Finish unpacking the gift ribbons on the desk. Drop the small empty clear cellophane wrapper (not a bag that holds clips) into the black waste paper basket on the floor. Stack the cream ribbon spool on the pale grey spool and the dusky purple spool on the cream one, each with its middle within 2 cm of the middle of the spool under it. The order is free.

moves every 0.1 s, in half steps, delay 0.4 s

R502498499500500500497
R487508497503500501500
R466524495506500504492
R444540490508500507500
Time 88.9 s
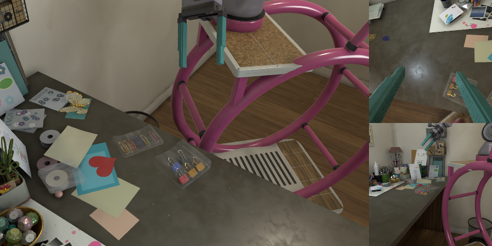C542 R517601410506573432418542538080e540471495

R429552488511500508494
R421558486513500507500
R419558485513502509495
R417558486513502509500
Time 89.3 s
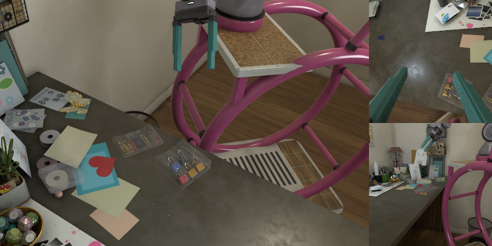C542 R511605409504575434417539539072e537473492

R417558486512500510495
R415558487512500510500
R417558486513500509494
R417558486513502509500
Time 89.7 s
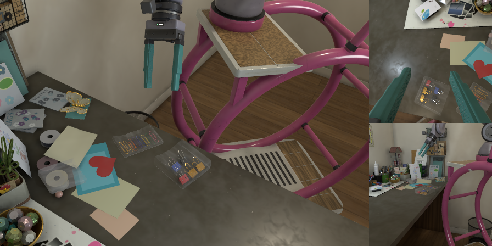C542 R494618406499581442415530543061e526480478

R417556486512502510495
R417556486513500512500
R417556486514500511495
R421554486513502509500
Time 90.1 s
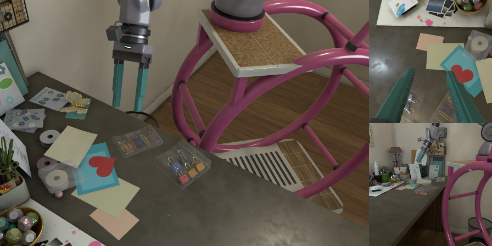C542 R475632402494586450413521545050e515490466

R424552487511502508497
R433546487511500508500
R444536490508500507500
R461524493505500506500
